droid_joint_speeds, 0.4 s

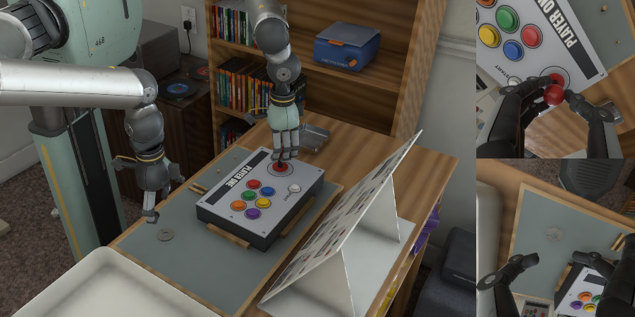R joints 111 56 -126 127 -67 -1 53, 410 -273 100, 0 3 -100, -24 97 3, 48, tips 0 -34 129, 23 102 129, 0 32 131, -23 98 133. L joints 104 2 -119 72 -67 21 107, 596 12 125, 0 0 -100, -60 80 0, 28, tips 0 21 144, 23 -15 145, 0 -25 147, -23 -15 145. Torso joints 789. Base. Camera 910 -903 819, -34 72 -60, 91 41 -2

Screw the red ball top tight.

[0.00, 0.00, 0.00, 0.00, 0.00, 0.00, 0.00, 0.62, 0.000, 0.000, 0.000, 0.000, 0.000, 0.000, 0.000, 0.000, 0.000, 0.000, 0.000, 0.000, 0.18, -0.09, -0.33, 0.10, 0.35, 0.21, -1.87, 0.89, 0.000, 0.014, 0.004, 0.000, -0.003, 0.003, 0.000, -0.007, 0.003, 0.000, -0.005, 0.002, 0.000, 0.000, 0.000, 0.000]
